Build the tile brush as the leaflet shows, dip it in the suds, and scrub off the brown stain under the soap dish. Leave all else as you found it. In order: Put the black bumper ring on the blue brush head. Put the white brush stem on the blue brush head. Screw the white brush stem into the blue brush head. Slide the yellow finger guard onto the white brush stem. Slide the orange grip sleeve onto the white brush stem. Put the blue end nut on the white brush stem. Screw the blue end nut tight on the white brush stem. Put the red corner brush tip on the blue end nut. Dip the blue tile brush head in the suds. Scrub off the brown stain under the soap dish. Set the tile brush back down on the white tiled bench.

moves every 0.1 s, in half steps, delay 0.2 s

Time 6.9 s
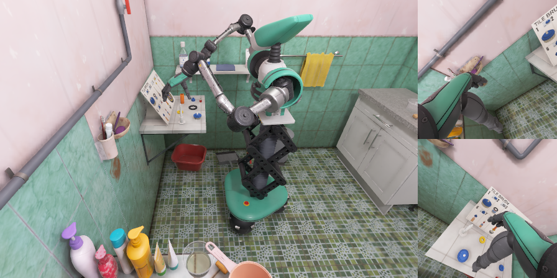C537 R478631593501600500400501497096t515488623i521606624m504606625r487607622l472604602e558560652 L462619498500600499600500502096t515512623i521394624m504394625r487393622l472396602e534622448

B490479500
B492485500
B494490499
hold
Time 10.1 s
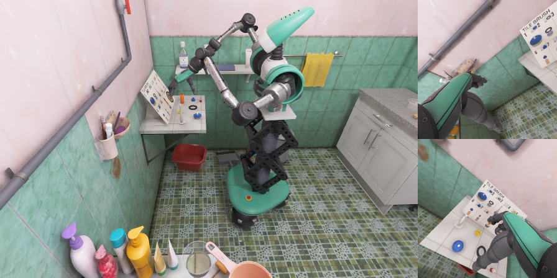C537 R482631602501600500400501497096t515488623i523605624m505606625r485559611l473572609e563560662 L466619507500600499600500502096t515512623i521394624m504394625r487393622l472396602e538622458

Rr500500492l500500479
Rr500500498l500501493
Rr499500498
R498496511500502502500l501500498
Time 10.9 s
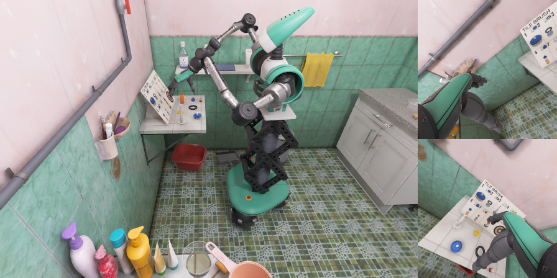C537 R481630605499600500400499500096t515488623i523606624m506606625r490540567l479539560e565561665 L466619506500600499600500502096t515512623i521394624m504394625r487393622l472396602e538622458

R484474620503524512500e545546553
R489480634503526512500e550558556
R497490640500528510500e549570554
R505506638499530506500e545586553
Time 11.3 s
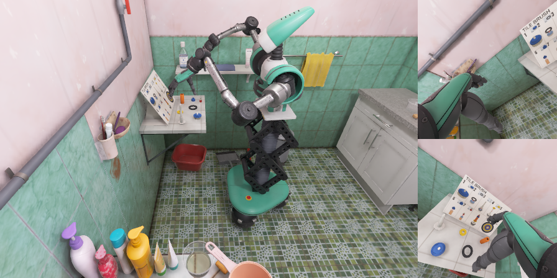C537 R477625626492600502401492514096t515488623i523606624m506606625r490540567l479539560e574570675 L466619507500600500600500502096t515512623i521394624m504394625r487393622l472396602e538622458

R509524629498528502500e535598547
R509542613498526500500e525608539
R508558588495522497500e513616530
R503568561495516495500e500614518
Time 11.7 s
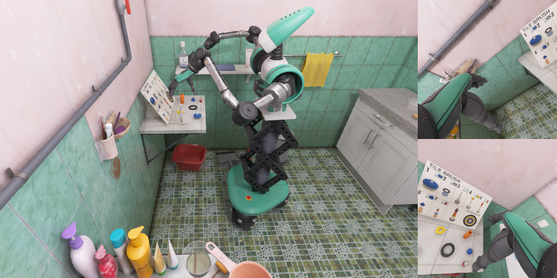C537 R477629655488599501407489534096t515488623i523606624m506606625r490540567l479539560e582590685 L466619507500600499600500502096t515512623i521394624m504394625r487393622l472396602e538622458

R497576531496510493500e483612506 Le500500500
R490576502498504490500e468610495
R485574479498500490500
R476560456498496492500
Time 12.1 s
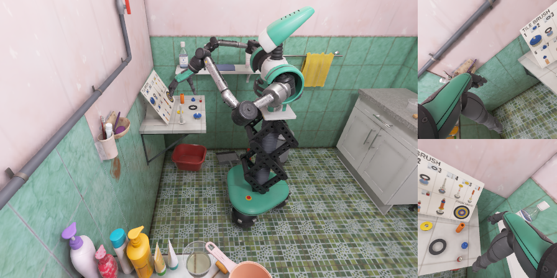C537 R477641662492600499409493541096t515488623i523606624m506606625r490540567l479539560e579613687 L466619507500600499600500502096t515512623i521394624m504394625r487393622l472396602e538622458

R473552443500494492500
R473538434501490494500
R475526434503490495500
R480516439503490497500
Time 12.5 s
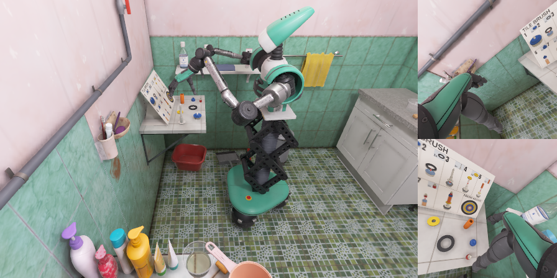C537 R472653653498600498407499537096t515488623i523606624m506606625r490540567l479539560e568630682 L466619507500600499600500502096t515512623i521394624m504394625r487393622l472396602e538622458

R485510450504492499500
R490506463502494500500
R493502479
R496500493500498500500
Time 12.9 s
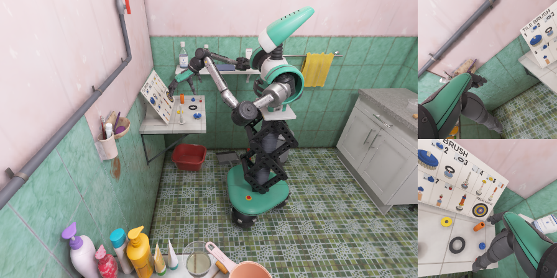C537 R468656641500600500405500531096t515488623i523606624m506606625r490540567l479539560e561636676 L466619507500600499600500502096t515512623i521394624m504394625r487393622l472396602e538622458

R500500500
hold
hold
R500504500
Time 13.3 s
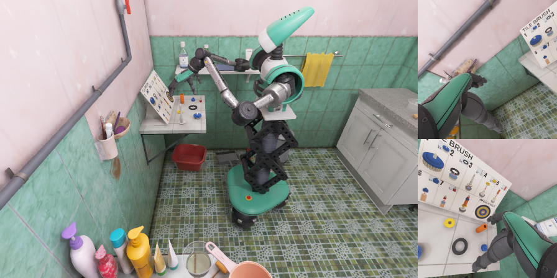C537 R468656639500600500405500530096t515488623i523606624m506606625r490540567l479539560e560636676 L466619507500600499600500502096t515512623i521394624m504394625r487393622l472396602e538622458

R500532500
R500566500
R500598502
R500614502
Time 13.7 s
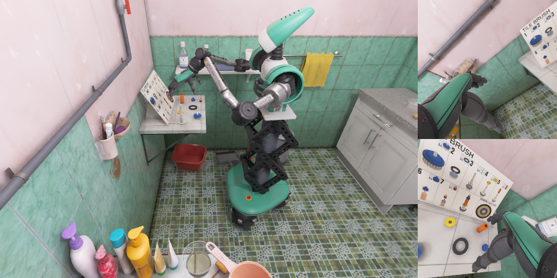C537 R468665639500600500405500530096t515488623i523606624m506606625r490540567l479539560e562638676 L466619507500600499600500502096t515512623i521394624m504394625r487393622l472396602e538622458

R502618502
R502612500
R502594500
R500572500
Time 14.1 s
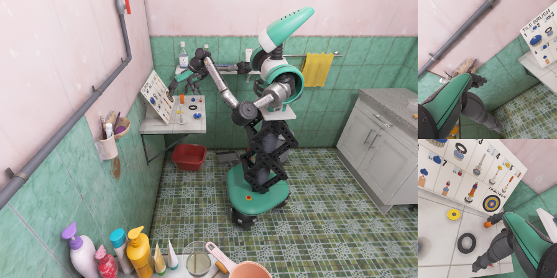C537 R468686639500600500405501530096t515488623i523606624m506606625r490540567l479539560e566644675 L466619507500600499600500502096t515512623i521394624m504394625r487393622l472396602e538622458

R500540502
hold
hold
R500498500
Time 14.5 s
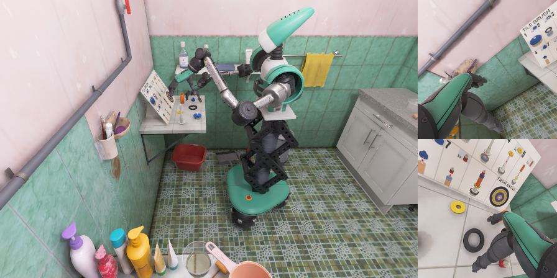C537 R468696639500600500405500530096t515488623i523606624m506606625r490540567l479539560e568647673 L466619507500600499600500502096t515512623i521394624m504394625r487393622l472396602e538622458

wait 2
R491520498t500505501i500494501m500495500
R485542495
R487558497t500504501m500495500
R496556499t500505501i500498500m500499500r500500499
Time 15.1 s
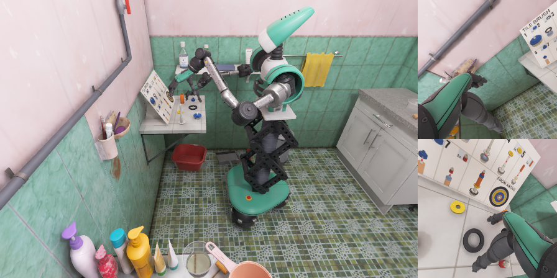C537 R467698639500600500405500530096t515490624i523602625m506604625r490540567l479539560e567649672 L466619507500600499600500502096t515512623i521394624m504394625r487393622l472396602e538622458

R500546500t500502500i501500500m500498500
R502534500t500501500
R502518500
hold
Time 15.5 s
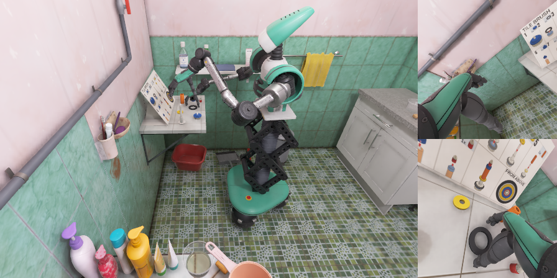C537 R465708639500600500405500530090t515495625i524599625m506601625r490540566l479539560e567652669 L466619507500600499600500502096t515512623i521394624m504394625r487393622l472396602e538622458

Rm501499500
hold
hold
Rt500505500i500495500m500494500
hold
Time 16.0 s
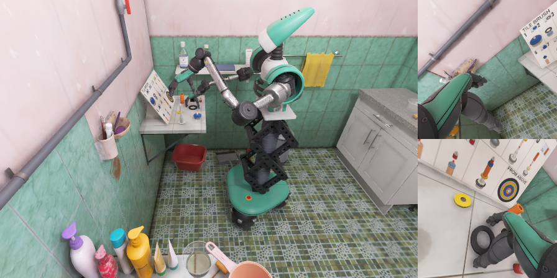C537 R466710639499600500405499530089t515495624i524598625m506599625r490540566l479539560e567652669 L466619507500600499600500502096t515512623i521394624m504394625r487393622l472396602e538622458

Rt500505500i500495500
Rt500505500i500495500m500494501
Rt500506500i500495500m500494501
Ri500495500
Rt500505500i500495500m500495500
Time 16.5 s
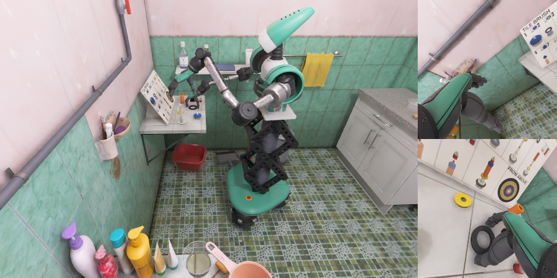C537 R466709638499600500405499530073t515503624i524590625m506593625r490540566l479539560e567652669 L466619507500600499600500502096t515512623i521394624m504394625r487393622l472396602e538622458

Rt500505500i500495500m500495500
Rt500505500i500495500m500495500
Rt500501500i499500500m500495500
Rm500495500
Rm500495500
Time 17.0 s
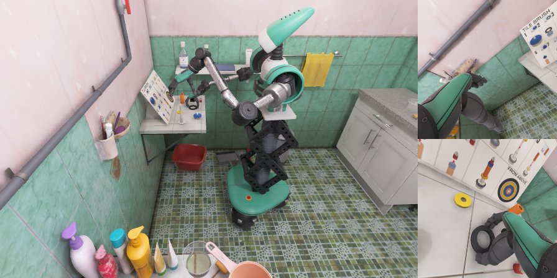C537 R466709638500600500405500530069t515505624i524587625m506589625r490540566l479539560e567652669 L466619507500600499600500502096t515512623i521394624m504394625r487393622l472396602e538622458

Rm500495500
Rt500503500i500499500m500499500
Rt500508500i500497500m500498500r500501498l500500499
Rt500510500i500496500m500497500r500500497l500500497
Ri500496500m500496500r500500497l501500497
Ri500495500m500495500r500500497
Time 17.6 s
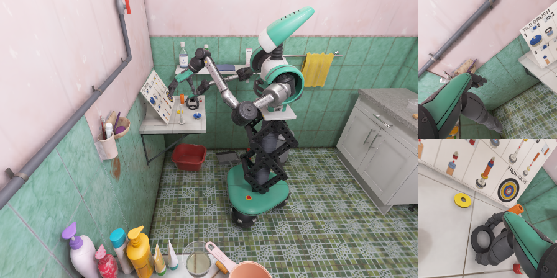C537 R466709638500600500405500530067t515505624i523588625m506588625r490540565l479539559e567652669 L466619507500600499600500502096t515512623i521394624m504394625r487393622l472396602e538622458

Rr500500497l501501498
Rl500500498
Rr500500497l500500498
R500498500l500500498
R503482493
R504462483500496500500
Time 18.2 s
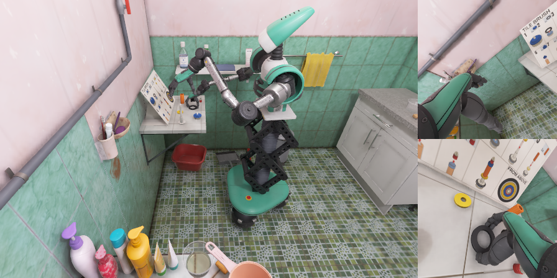C537 R466709638500600500405500530066t515506624i524587625m506587625r490540560l479540554e567652669 L466619507500600499600500502096t515512623i521394624m504394625r487393622l472396602e538622458

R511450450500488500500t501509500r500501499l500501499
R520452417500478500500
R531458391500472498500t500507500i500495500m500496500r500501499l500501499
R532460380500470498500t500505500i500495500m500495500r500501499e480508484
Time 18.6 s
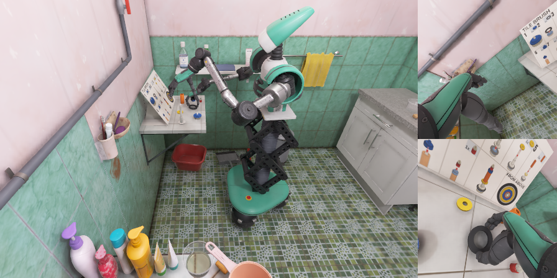C537 R468701629500600500403500522055t516514624i523583625m506583625r490540558l478541553e566651669 L466619507500600499600500502096t515512623i521394624m504394625r487393622l472396602e538622458

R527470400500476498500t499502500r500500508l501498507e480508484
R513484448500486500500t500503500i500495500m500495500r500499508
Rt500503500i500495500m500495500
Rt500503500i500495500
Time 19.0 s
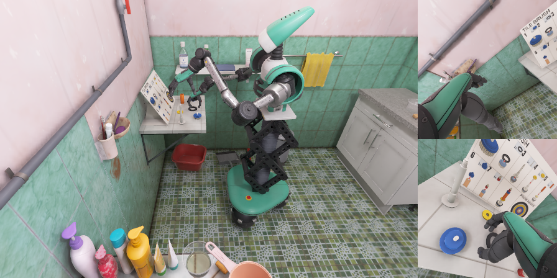C537 R474695611500600500400500506045t515518624i523578625m506578625r490540564l479539558e563653667 L466619506500600499600500502096t515512623i521394624m504394625r487393622l472396602e538622458

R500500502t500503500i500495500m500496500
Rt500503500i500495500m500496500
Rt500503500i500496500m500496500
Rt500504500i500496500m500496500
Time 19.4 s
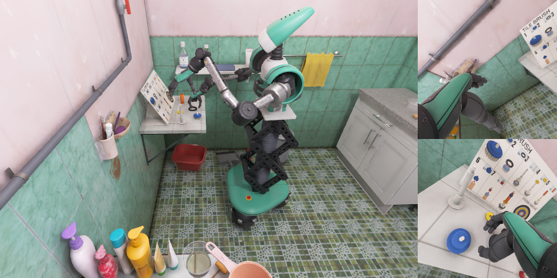C537 R473695611500600500400500506035t515521624i523571625m506572625r490540566l479539560e563653667 L466619507500600499600500502096t515512623i521394624m504394625r487393622l472396602e538622458

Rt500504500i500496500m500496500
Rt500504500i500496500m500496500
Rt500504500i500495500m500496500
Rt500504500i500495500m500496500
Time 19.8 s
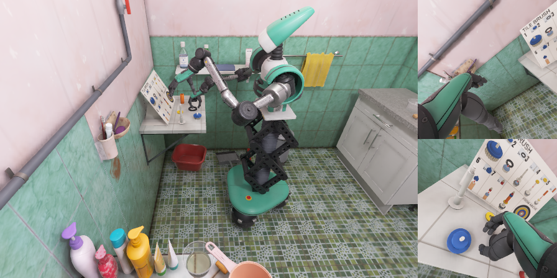C537 R473695611500600500400500506027t515525624i523567625m506568625r490540566l479539560e563653667 L466619507500600499600500502096t515512623i521394624m504394625r487393622l472396602e538622458

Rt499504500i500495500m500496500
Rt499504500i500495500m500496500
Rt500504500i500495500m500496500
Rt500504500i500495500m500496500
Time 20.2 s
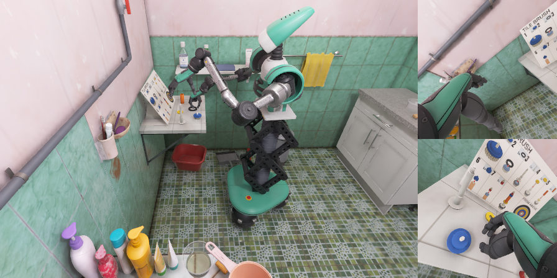C537 R473695611500600500400500506016t515530624i523560625m506562625r490540566l479539560e563653667 L466619507500600499600500502096t515512623i521394624m504394625r487393622l472396602e538622458

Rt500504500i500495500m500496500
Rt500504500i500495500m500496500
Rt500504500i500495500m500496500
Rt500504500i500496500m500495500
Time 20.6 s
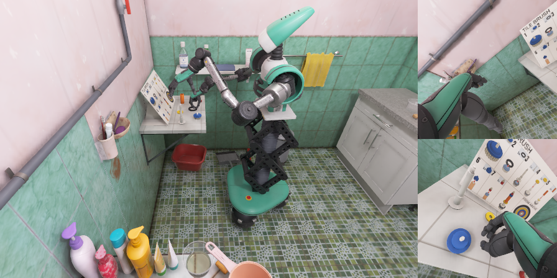C537 R473695611500600500400500506006t515535624i524554626m506558625r490540566l479539560e563653667 L466619507500600499600500502096t515512623i521394624m504394625r487393622l472396602e538622458

R497494507500502500500t500497500i500508500m500505500
R491482531500508500500t500490500i500513500m500512500
R479478560500516500500t500484500i501520500m500517500
R467494591500526500500t500482500i500520500m500518500
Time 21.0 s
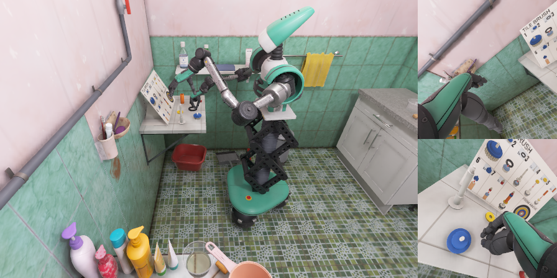C537 R473694612500600500400500507005t515536624i524555626m506557625r490540566l479539560e563652667 L466619507500600499600500502096t515512623i521394624m504394625r487393622l472396602e538622458

R465516600500532500500t500481500i500519500m500518500
R473536582500526500500t500482500i500518500m500518500
R484542549500516502500t500482500i500518500m500517500
R494528518500508502500t500482500i500517500m500517500
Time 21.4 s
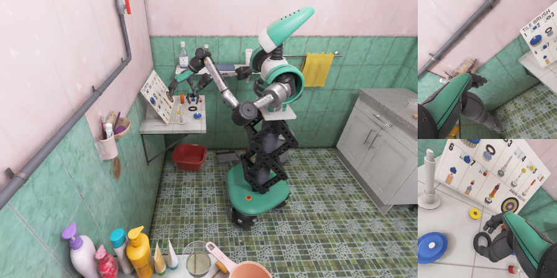C537 R467695629500600500403500525050t515515625i524579626m506580625r490540566l479539560e564650669 L466619507500600499600500502096t515512623i521394624m504394625r487393622l472396602e538622458

R499508504i500511499
hold
R502500500
hold
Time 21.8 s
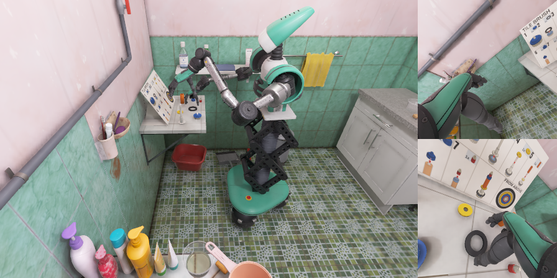C537 R465699633500600500405500530089t515495625i524598626m506599625r490540566l479539560e564651669 L466619507500600499600500502096t515512623i521394624m504394625r487393622l472396602e538622458

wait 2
R502516500
R502534502
R502542502
R500538500
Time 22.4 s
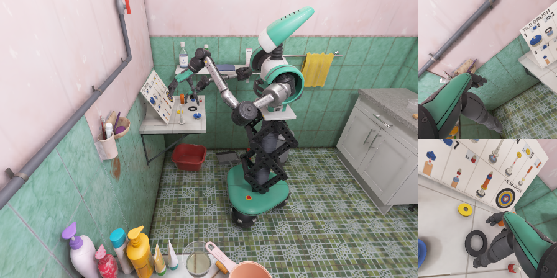C537 R465702633500600500405500530091t515494625i524599625m506600625r490540566l479539560e565652668 L466619507500600499600500502096t515512623i521394624m504394625r487393622l472396602e538622458

R500530500
R502522500
R502512500
hold
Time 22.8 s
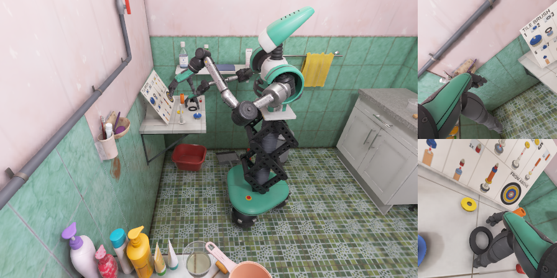C537 R465709633500600500405500530091t515494625i524599625m506600625r490540566l479539560e566654667 L466619507500600499600500502096t515512623i521394624m504394625r487393622l472396602e538622458

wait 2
Rm501499500
hold
Rt500501499
Rt500501500m501499501
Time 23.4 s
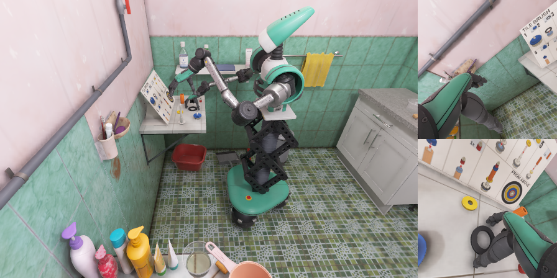C537 R466709633499600500405499530091t515494625i524599625m506600625r490540566l479539560e566655667 L466619507500600499600500502096t515512623i521394624m504394625r487393622l472396602e538622458

hold
Rt500505500i500494500m500494500
Rm500495500
Rt500505500i500494500
Rt500506500i500494500m500494500
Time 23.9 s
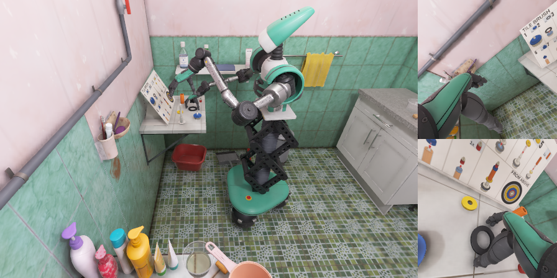C537 R465709633499600500405499530082t515498624i524593625m506597625r490540566l479539560e566655667 L466619507500600499600500502096t515512623i521394624m504394625r487393622l472396602e538622458

Rt500506500i500494500
Rt500506500i500494500
Rt500506500i500494500m500494500
Rt500507500i500494500
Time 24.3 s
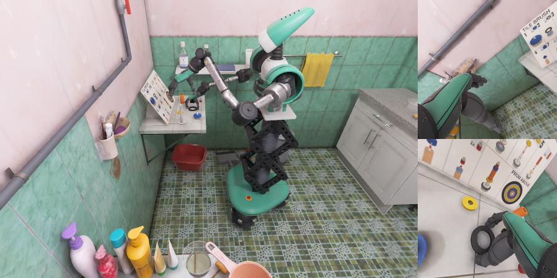C537 R466709633499600500405499530072t515502624i524587625m506592625r490540566l479539560e566655667 L466619507500600499600500502096t515512623i521394624m504394625r487393622l472396602e538622458

Rt500502500i500499500m500495500
Rm500495500
Rm500495500
Rm500495500
Rt500504500i499499500m500500501
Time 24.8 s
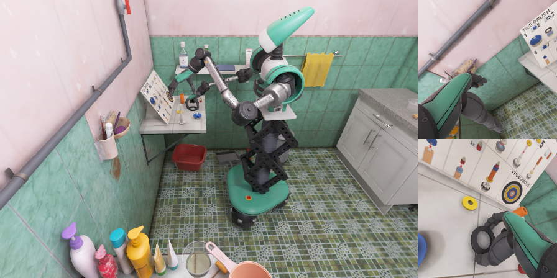C537 R465709633499600500405499530068t515503624i524586625m506586625r490540566l479539560e566655667 L466619507500600499600500502096t515512623i521394624m504394625r487393622l472396602e538622458

Rt500509500i499496500m500498500r500500499l500500499
Rt500511500i499495500m500497500r500500497l500500497
Rm500496500
Ri500495500r500500497l501500497
Rr500500497l501501497
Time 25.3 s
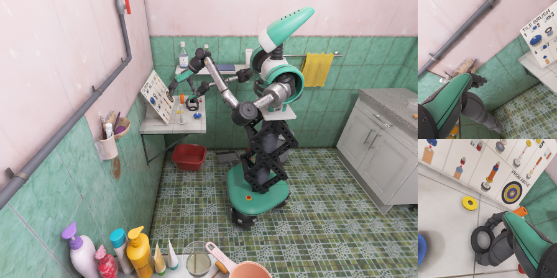C537 R466709633499600500405499530066t515504624i524585625m506586625r490540563l479539557e566655667 L466619507500600499600500502096t515512623i521394624m504394625r487393622l472396602e538622458

hold
Rr500500497l500500498
Rr500501498l500501498
R502500500
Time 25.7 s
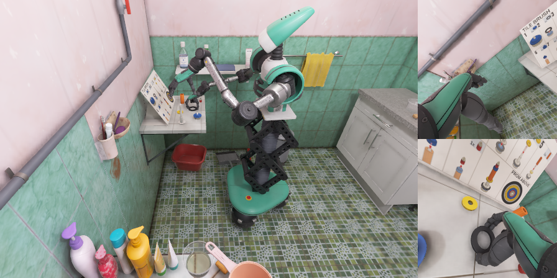C537 R465709633499600500405499530066t515504624i524585625m506586625r490540559l479540554e566655667 L466619507500600499600500502096t515512623i521394624m504394625r487393622l472396602e538622458

R503486495
R505466487500498498500t501509501r499501499l500501499
R512452460500490500500e492486508
R519450430500480500500
R528454406500472500500
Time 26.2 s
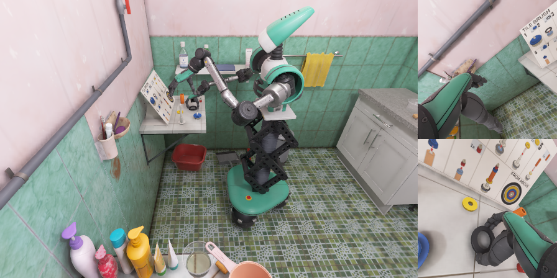C537 R467704630500600500404500527066t515504624i524585625m506586625r490541558l479541552e565653668 L466619507500600499600500502096t515512623i521394624m504394625r487393622l472396602e538622458

R531458393500468500500
R533464392500468500500
R529470401500470498500r500501499
R522490425500478498500
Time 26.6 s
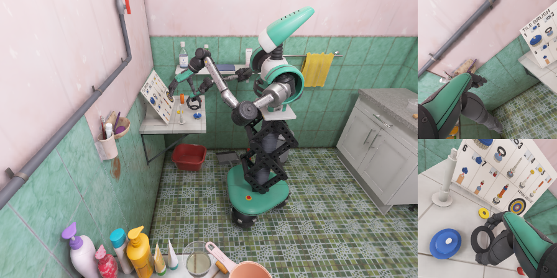C537 R473695610499600500400499507066t515504624i524585625m506586625r490541558l479541552e563654666 L466619507500600499600500502096t515512623i521394624m504394625r487393622l472396602e538622458

R516508451498486500500
R507512476498494500500
hold
hold
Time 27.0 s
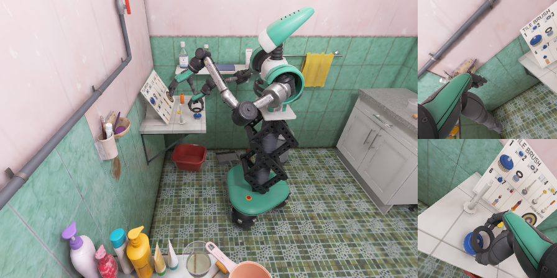C537 R477695598499600500400499496066t515504624i524585625m506586625r490542557l479541552e561657662 L466619507500600499600500502096t515512623i521394624m504394625r487393622l472396602e538622458

hold
hold
R502510502502500500500
R503520503505500497500
R502524502
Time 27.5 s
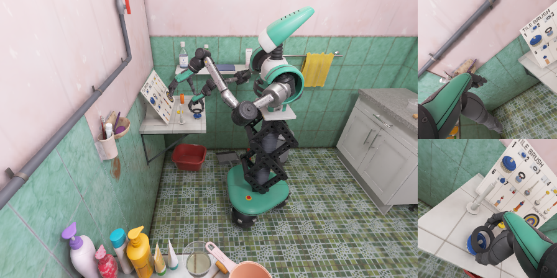C537 R477696598499600500400499496066t515504624i524585625m506586625r490542557l479541552e561657662 L466619507500600499600500502096t515512623i521394624m504394625r487393622l472396602e538622458

R500520500
R500520500
R500520502
R502520502
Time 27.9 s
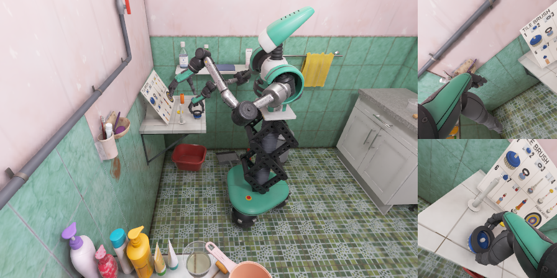C537 R477700599501600502400501495066t515504624i524585625m506586625r490542557l479541552e561658661 L466619507500600499600500502096t515512623i521394624m504394625r487393622l472396602e538622458

R502518500
R500512500
hold
hold
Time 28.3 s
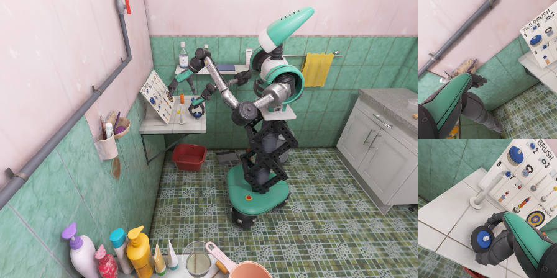C537 R477703599500600502400500496066t515504624i524585625m506586625r490542557l479541552e562659661 L466619507500600499600500502096t515512623i521394624m504394625r487393622l472396602e538622458

R500504500500500500500
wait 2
Rt500505500i500498500m500498500
Rt500501500i500501500m500499500
Rt500499500m500501500
Rt500498500i500502500m500502500
Rt500498500i500502500m500503500
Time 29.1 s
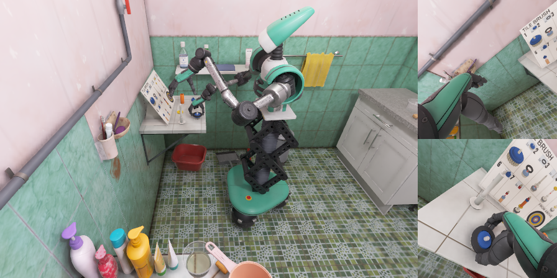C537 R477704599500600502400500496068t515503624i524586625m506586625r490542557l479541552e562659661 L466619507500600499600500502096t515512623i521394624m504394625r487393622l472396602e538622458

Rt500497500i500503500m500503500
Rt500492500i500510500m500510500r500499502l500499502
Rt500494500r500499504
Rt500497500l501497504
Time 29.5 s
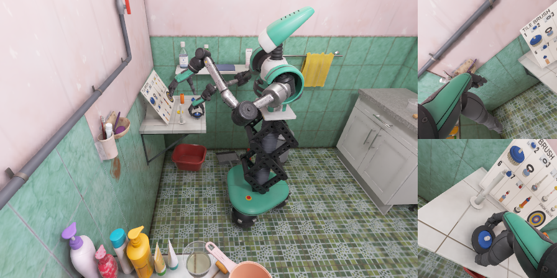C537 R477704599500600502400500496074t515500624i524589625m506589625r490542557l479541552e562659661 L466619507500600499600500502096t515512623i521394624m504394625r487393622l472396602e538622458

Rt500501500
R500482500r500500502l501498503
R500454500r500500502l500500502e488484511
R500422500500494500500r500500502
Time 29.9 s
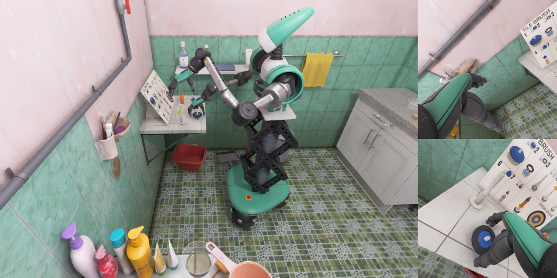C537 R477703599500600502400500496086t515496624i524597625m506597625r490541562l479538556e562659661 L466619507500600499600500502096t515512623i521394624m504394625r487393622l472396602e538622458

R498402500500484500500r500500502l500500501
R490398494500466500500r500500502l500500501
R478406484498446498500r500500502l500500501
R461422474498430498500
